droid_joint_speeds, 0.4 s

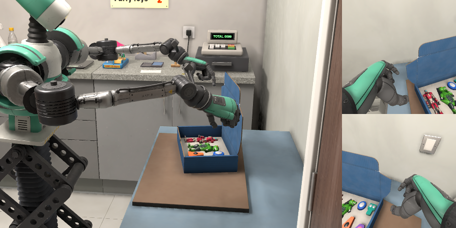R joints 94 54 -86 81 96 -38 28, 663 -205 222, 12 50 -85, 98 5 17, 29, tips 15 16 124, 15 77 125, 6 44 74, -10 40 66, -22 39 60. L joints 73 67 -62 102 67 -46 56, 609 243 221, 24 -46 -85, -97 -17 -18, 44, tips 15 -6 125, 15 -87 126, 6 -43 74, -10 -40 66, -22 -39 60. Torso joints 275. Camera 561 -1397 654, -5 95 -32, 100 5 0

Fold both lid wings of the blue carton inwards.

[-0.19, -0.38, 0.24, -0.66, 0.35, 0.09, -0.41, 0.54, 0.000, -0.019, 0.000, 0.000, 0.019, 0.000, 0.000, 0.000, 0.000, 0.000, 0.000, 0.000, 0.000, 0.000, 0.000, -0.02, -0.28, 0.06, -0.54, 0.18, 0.23, -0.22, 0.54, 0.000, 0.000, 0.000, 0.000, 0.000, 0.000, 0.000, 0.000, 0.000, 0.000, 0.000, 0.000, 0.000, 0.000, 0.000, 0.000]
